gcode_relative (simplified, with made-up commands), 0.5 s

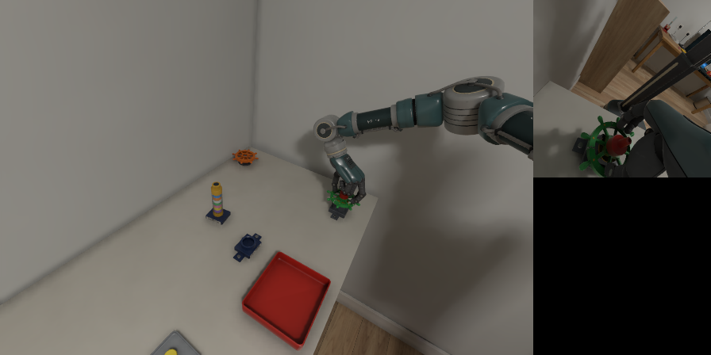R 240 -592 80, 0 0 -100, -78 63 0, 52, tips 15 13 124, 24 80 125, 6 81 125, -10 40 66, -22 39 60. Base. Camera 490 15 567, 1 -80 -60, -100 -6 7

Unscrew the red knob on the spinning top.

G91 G1 X0.0 Y-0.7 Z-1.4
